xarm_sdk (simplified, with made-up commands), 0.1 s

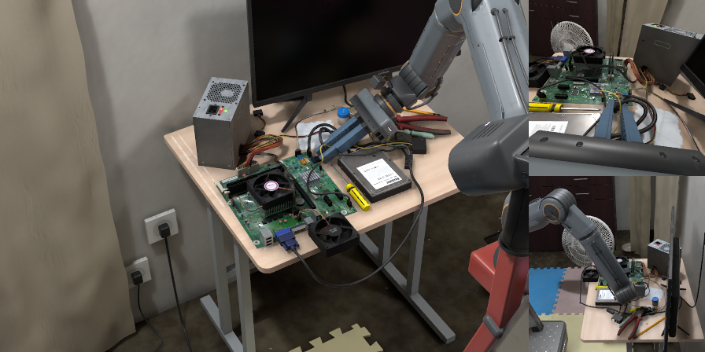R 728 19 18, 13 83 -55, 99 -16 0, 15. Camera -564 814 1312, 67 -33 -67, -48 -88 -4
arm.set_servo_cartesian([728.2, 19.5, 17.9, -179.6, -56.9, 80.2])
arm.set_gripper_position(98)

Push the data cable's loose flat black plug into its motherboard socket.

arm.set_servo_cartesian([727.8, 20.4, 20.4, -180.0, -54.9, 83.2])
arm.set_gripper_position(0)
